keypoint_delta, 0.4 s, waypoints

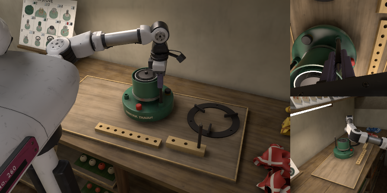R 32 588 876, -1 100 0, -14 0 -99, 11. Base. Camera 779, -3 60 80, 100 5 0

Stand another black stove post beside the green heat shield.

R500501501502501512498500486 B500500500
